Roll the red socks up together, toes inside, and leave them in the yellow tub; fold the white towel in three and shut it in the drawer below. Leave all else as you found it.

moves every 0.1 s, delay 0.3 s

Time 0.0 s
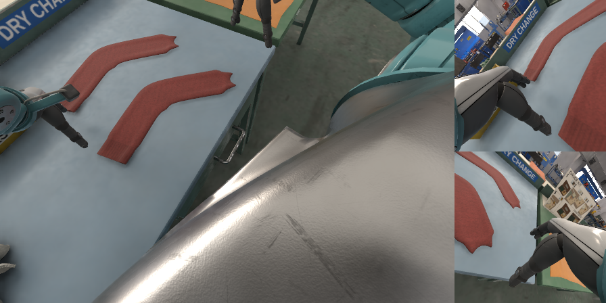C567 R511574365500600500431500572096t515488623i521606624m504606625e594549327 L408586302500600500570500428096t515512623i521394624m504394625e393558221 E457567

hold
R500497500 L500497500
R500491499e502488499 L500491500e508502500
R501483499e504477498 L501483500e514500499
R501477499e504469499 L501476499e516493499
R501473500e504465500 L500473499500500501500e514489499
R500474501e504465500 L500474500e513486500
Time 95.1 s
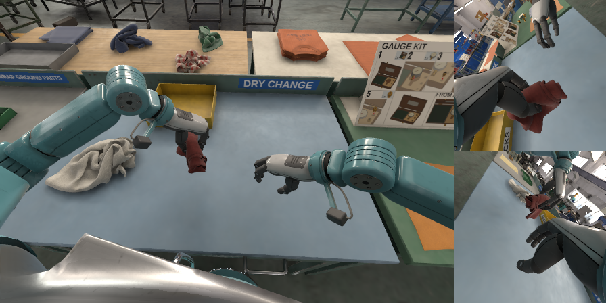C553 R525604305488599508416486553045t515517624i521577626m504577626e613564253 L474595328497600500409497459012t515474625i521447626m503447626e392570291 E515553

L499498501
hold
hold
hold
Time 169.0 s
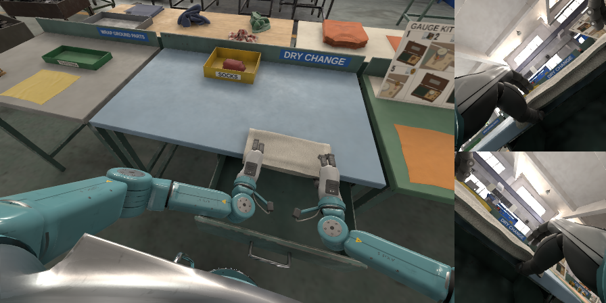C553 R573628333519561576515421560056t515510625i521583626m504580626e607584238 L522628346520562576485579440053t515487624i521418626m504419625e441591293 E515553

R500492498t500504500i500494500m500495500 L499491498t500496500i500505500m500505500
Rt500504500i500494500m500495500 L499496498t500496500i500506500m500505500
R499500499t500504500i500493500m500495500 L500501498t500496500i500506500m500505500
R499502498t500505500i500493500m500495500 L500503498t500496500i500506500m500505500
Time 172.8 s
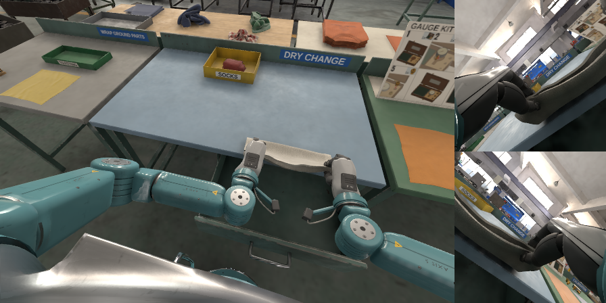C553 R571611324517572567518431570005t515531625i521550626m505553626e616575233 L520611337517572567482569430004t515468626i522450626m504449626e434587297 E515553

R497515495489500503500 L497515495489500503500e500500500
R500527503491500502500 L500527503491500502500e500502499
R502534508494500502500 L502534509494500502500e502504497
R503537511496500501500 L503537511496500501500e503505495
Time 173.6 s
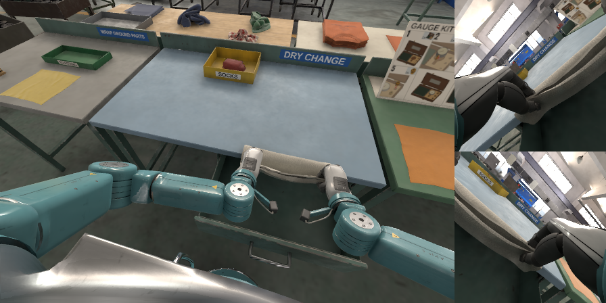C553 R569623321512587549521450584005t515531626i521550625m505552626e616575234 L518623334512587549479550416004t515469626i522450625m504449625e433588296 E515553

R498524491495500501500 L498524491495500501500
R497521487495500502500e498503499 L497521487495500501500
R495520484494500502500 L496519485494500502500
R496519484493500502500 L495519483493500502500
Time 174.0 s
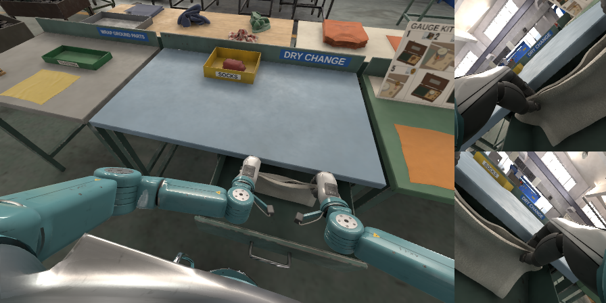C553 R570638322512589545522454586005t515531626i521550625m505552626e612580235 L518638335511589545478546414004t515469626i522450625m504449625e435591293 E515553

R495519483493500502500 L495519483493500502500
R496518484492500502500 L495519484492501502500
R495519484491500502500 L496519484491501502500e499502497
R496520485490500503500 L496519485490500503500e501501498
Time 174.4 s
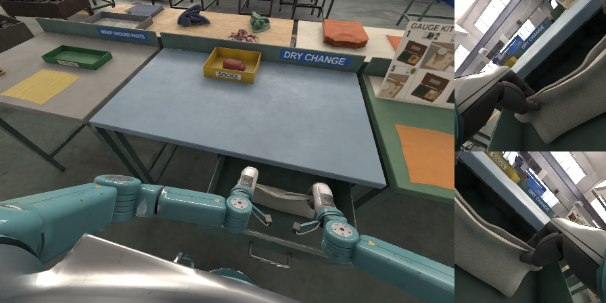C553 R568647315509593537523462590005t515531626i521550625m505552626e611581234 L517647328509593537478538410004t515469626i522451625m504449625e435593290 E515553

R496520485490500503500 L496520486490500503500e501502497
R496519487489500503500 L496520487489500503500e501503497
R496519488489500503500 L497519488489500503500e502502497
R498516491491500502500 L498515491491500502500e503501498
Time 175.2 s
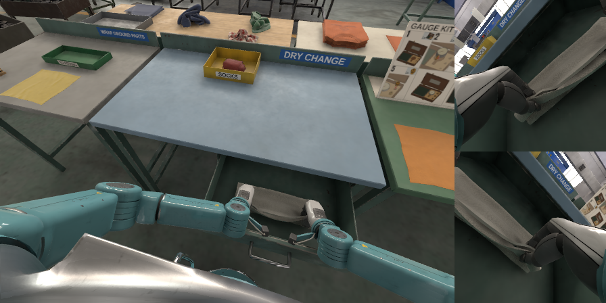C553 R565663303503599511525489596005t515530626i521549625m505551626e609583234 L514663316503599511475511404004t515470626i522452625m504450625e435596287 E515553

R500502499
hold
R500501499 L500500500
R501498501501500500500 L500497502502500500500
R501494503503500499500 L501493504504500499500
R502487507506500498500 L502486507506500498500
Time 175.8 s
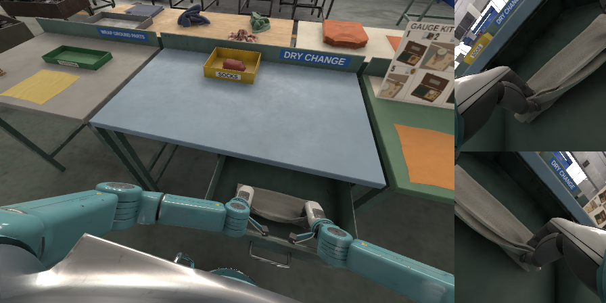C553 R564663303502600509525491597005t515530626i521549625m505551625e609583235 L513664315502600508475509403004t515470626i522452625m504450625e436596287 E515553

R503480510509500498500 L503480510508500498500
R504476512510500497500e505495499 L504476513510500498500
R504476513511500497500e504495500 L503475513511500497500
R503476514511500497500e503497500 L503476513511500497500
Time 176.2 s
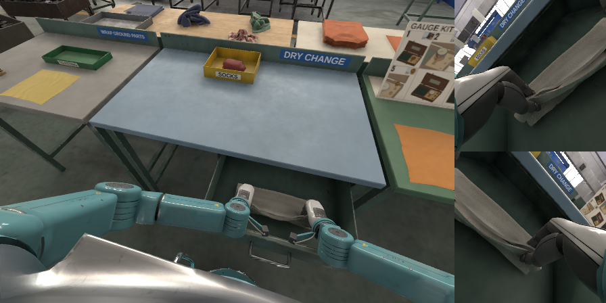C553 R565661304503599513524487596005t515530626i521549625m505551626e610583234 L514661317504599513475514404004t515470626i522452625m504450625e435596287 E515553

R503476513511500497500e503498499 L503477513511500497500
R504476514512500497500e502498499 L504477514511500497500
R505477515512500497500 L505476515512500497500
R504478515512500497500 L505477515512500497500e502495507
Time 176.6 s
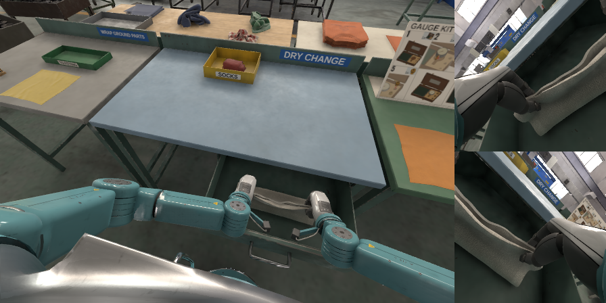C553 R566650310507596528524471593005t515531625i521550625m505552626e611581234 L515650323507596528476529407004t515469626i522451625m504450625e434594289 E515553

R504478515511500497500 L504479515511500497500e502495507
R504479516511500497500 L504480516511500497500e502495506
R504482516510500497500t501516496 L504482516510500497500
R503488513507500498500 L504487513508500498500
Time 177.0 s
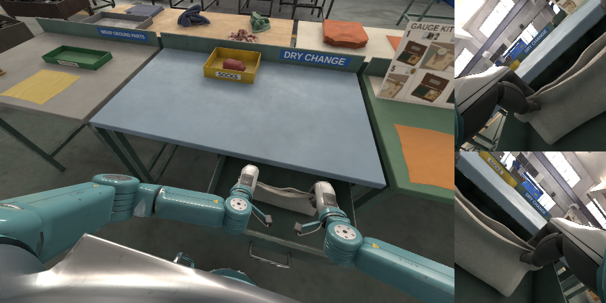C553 R568640317511589544522455587005t515531625i521550625m505552626e612580233 L517640330511589544478545413004t515469626i522451625m504449625e434593291 E515553

R503492509505500499500 L503492509505500499500
R502496505 L501496504
hold
hold
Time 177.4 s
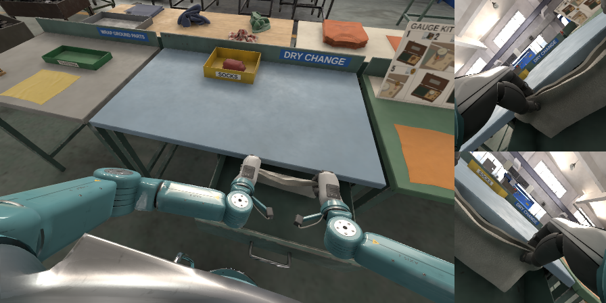C553 R570633323514582555520443580005t515532625i521550626m505552626e612580235 L519632337514582556480557421004t515469626i522450625m504449625e435591293 E515553

hold
hold
hold
hold
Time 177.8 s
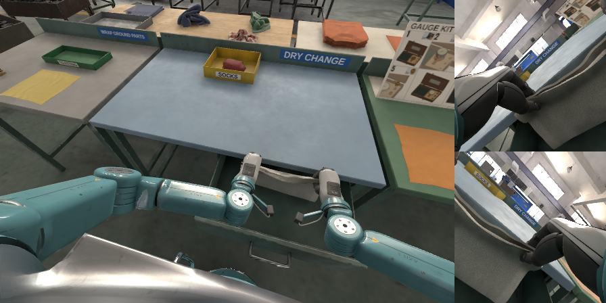C553 R570631325514581557520441578005t515532625i521550626m505553626e612580235 L519631338514581557480559422004t515469626i522450625m504449625e435591293 E515553

hold
hold
hold
hold
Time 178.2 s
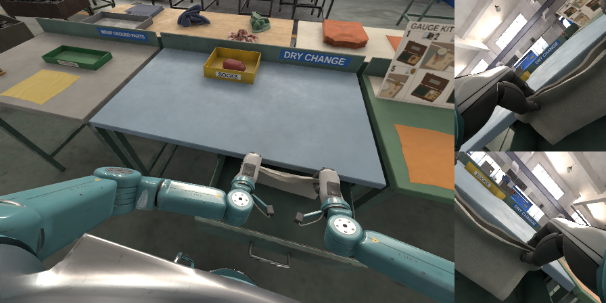C553 R570631325514581557520441578005t515532625i521550626m505553626e612580235 L519631338514581557480559422004t515469626i522450625m504449625e435591293 E515553

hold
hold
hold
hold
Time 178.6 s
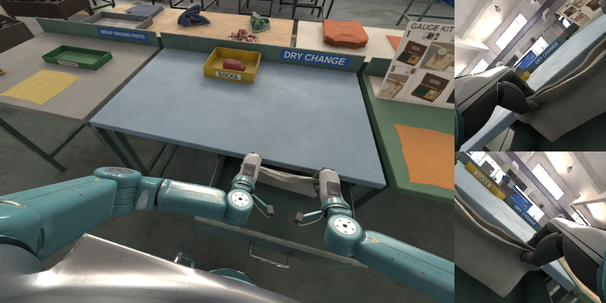C553 R570632325514581557520441578005t515532625i521550626m505553626e612580235 L519631338514581557480559422004t515469626i522450625m504449625e435591293 E515553

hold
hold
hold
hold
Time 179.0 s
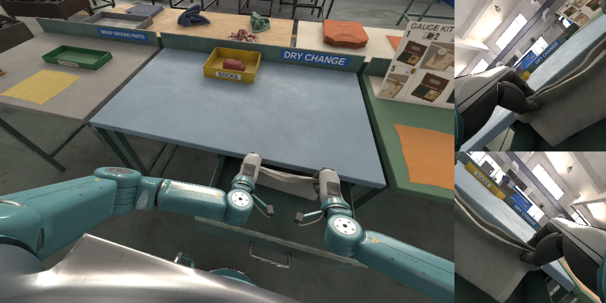C553 R570632325514581557520441578005t515532625i521550626m505553626e612580235 L519631338514581557480559422004t515469626i522450625m504449625e435591293 E515553

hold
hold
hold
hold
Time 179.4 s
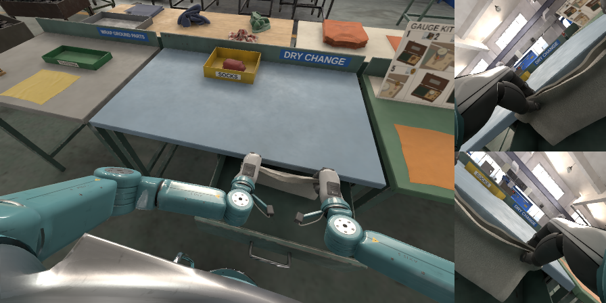C553 R570632325514581557520441578005t515532625i521550626m505553626e612580235 L519631338514581557480559422004t515469626i522450625m504449625e435591293 E515553

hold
R500502500 L500502500
R500504500 L500504500
R500507499 L500507499
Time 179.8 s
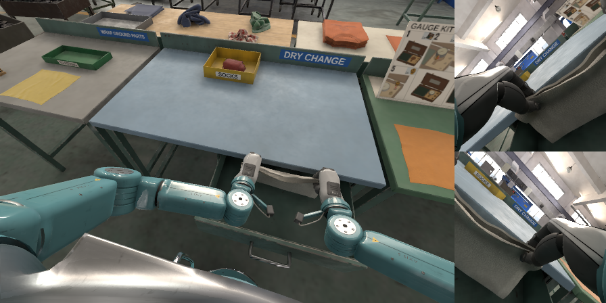C553 R570632325514581557520441578005t515532625i521550626m505553626e612580235 L519631338514581557480559422004t515469626i522450625m504449625e435591293 E515553

R500509498 L499510499
R499511497 L499511498
R499511496 L498511496
R498509493 L497509493
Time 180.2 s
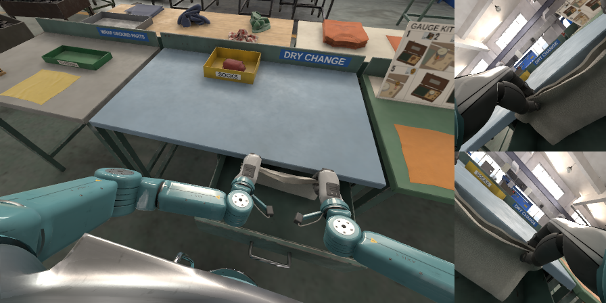C553 R570633325514581557520441578005t515532625i521550626m505553626e611581235 L519633338514581557480559422004t515469626i522450625m504449625e436591293 E515553

R497507489 L497507489
R496506486e501501496 L496506486e498503496
R496506484 L496505485e498503496
R497505485499500500500 L496505485499500500500e497504495
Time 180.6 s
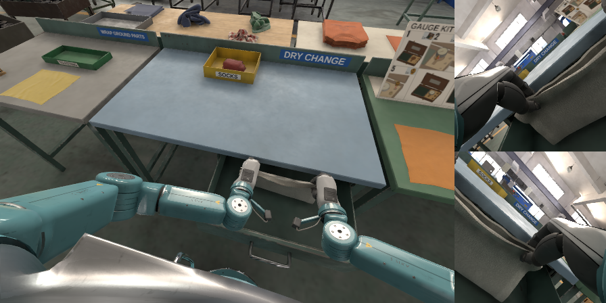C553 R570638323514581557520441578005t515532625i521550626m505553626e610583233 L518638336514581557480559422004t515469626i522450625m504449625e436593291 E515553

R496506484498500500500 L496507484498500500500e497504494
R496508484496500501500 L496508484497500501500
R496510485495500501500 L496509485495500502500
R496510486494500502500 L495510486493500502500
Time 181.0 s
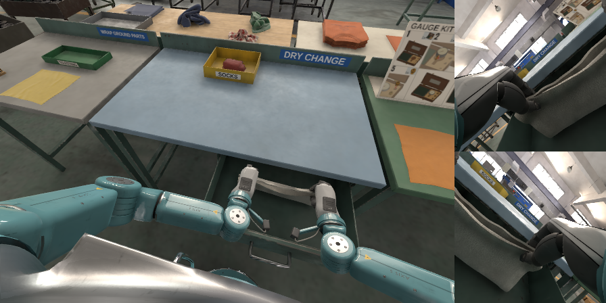C553 R568640316514581557520442579005t515532625i521550626m505553626e610583231 L517640330514581556480558421004t515469626i522450625m504449625e435594289 E515553

R496510486493500502500 L496510487493500502500
R497508489494500501500 L497507489495500501500
R498505493496500501500 L498505492496500501500
R499502497 L499503497
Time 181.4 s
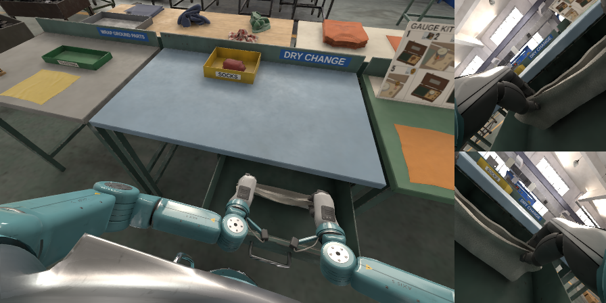C553 R567644310513585551521447582005t515532626i521550626m505552626e611584229 L515644323513585551479552417004t515469626i522450625m504449625e433596286 E515553

hold
hold
hold
hold
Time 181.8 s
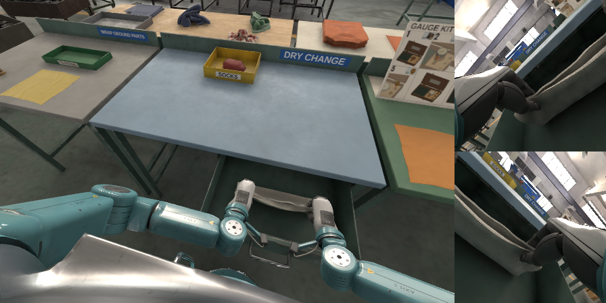C553 R566646306511588545522453586005t515531626i521550626m505552626e611583228 L514646319512588546478547414004t515469626i522450625m504449625e432597285 E515553

R499501497498500500500 L500501497498500501500
R498503494495500501500 L499503494495500501500
R498506490491500503500 L497505490491500502500
R497508487487500504500 L496508486487500504500e497499502
R496509485485500504500 L495510485485500505500e498498502
R496511485484500504500 L496511486484500504500e499499502
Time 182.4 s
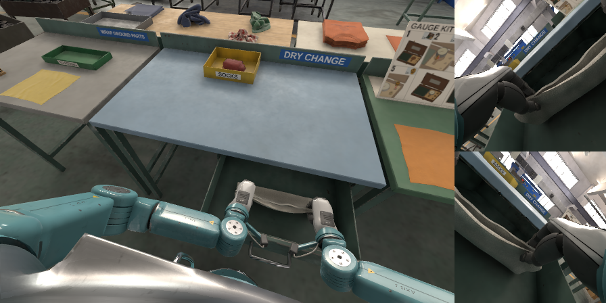C553 R565647305511590542522456587005t515531626i521550626m505552626e611583227 L514647318511590543478544413004t515469626i522450625m504449625e432597285 E515553

R497513486483500504500 L496512487483500504500e499499502
R497514489482500505500 L497514489482500505500
R498514491482500505500 L498514492482500505500
R498515493483500505500e500495513 L498515492483500505500
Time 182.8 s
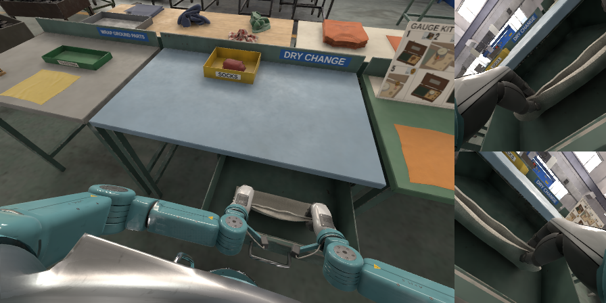C553 R564651298506597523524476594005t515531626i521550625m505552626e613581228 L512651311506597523476524406004t515469626i522451625m504449625e431596285 E515553

R498516494486500504500 L498516494486500504500
R499515496489500503500 L499515496489500503500
R499512497492500502500 L499512497492500502500
R499507498495500501500 L500507498495500501500
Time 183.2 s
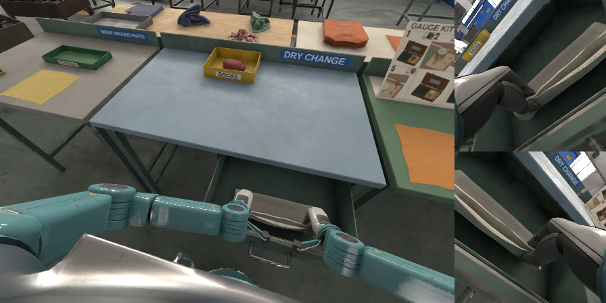C553 R562658293499600498525502597005t515531626i521549625m505551626e613580232 L511658306499600498475498403004t515469626i522451625m504450625e432596286 E515553

R500504499 L500504499
hold
hold
hold
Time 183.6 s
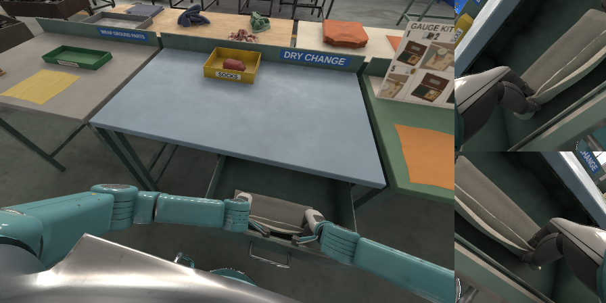C553 R562663291496599486525515596005t515530626i521549625m505551626e612580235 L510663304496599485476485404004t515469626i522451625m504450625e434596286 E515553

R500500499t501516495i500493497 L499500500m500502499
R500500498499500501500t501510496i500500499m499502499 L499500499499500500500t501488496i499499499m500496500
R499501497498500501500t500501498i501512501m499511500 L499501498498500501500t501498498i500487502m500488501
R499501497498500500500t500497499i500515501m500513500 L499501497498500501500t501504498i500484500m500486500
R499501497497500500500t500496499i500518500m500514500 L499500496498500501500i500482500m500486500
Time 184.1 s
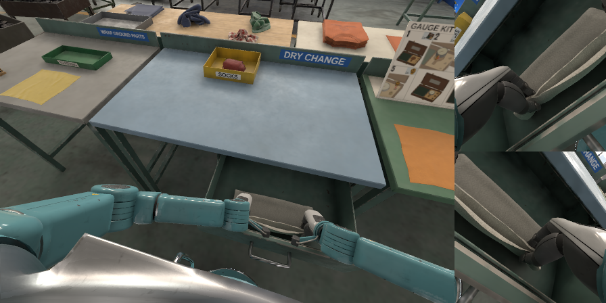C553 R562663291496599485525515596005t515530626i521548625m505551625e612580235 L510663304496599485476484404004t515470626i522451625m504450625e434596286 E515553

R499500497497500501500i500513499m500508500 L499500496497500501500t500505499i500483498m500492500
R499498496496500502500i500506499 L499498496496500501500t500502500i500494499m500497501
R499495495495499502500i500500499 L499496495495500501500
R499492495495500501500i500499500 L498493495494500501500i500503500
